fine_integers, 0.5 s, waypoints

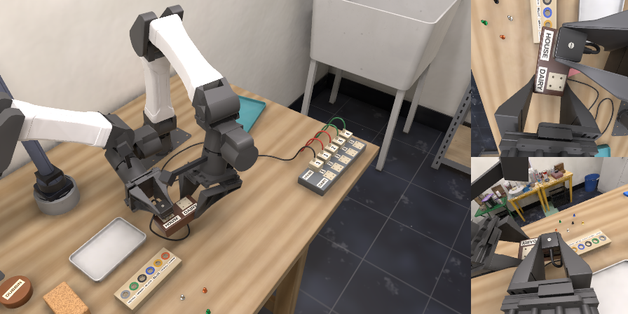R 318 68 140, 92 -20 -32, -23 -97 -5, 29. L 340 122 104, -3 -27 -96, -98 22 -3, 50. Camera 767 -289 789, -44 59 -68, 80 60 1
31850,6759,14020,24605,-3375,17699,2929,34004,12192,10400,18258,-22912,2923,4966

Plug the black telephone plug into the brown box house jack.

31698,6764,14015,24560,-3431,17768,1929,33885,12209,10403,18244,-22878,2866,3966
